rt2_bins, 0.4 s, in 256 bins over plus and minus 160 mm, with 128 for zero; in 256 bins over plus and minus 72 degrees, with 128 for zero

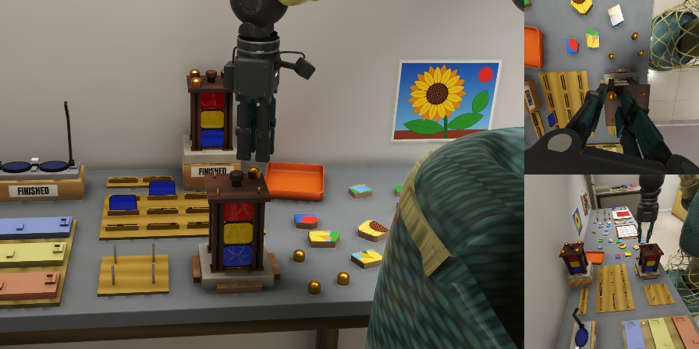R 583 193 1008, 0 -1 -100, -93 36 0, 25. Base. Camera -481 383 1426, 90 -17 -40, -17 -98 3

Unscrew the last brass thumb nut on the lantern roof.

0 128 129 123 128 128 126 199 128 128 128
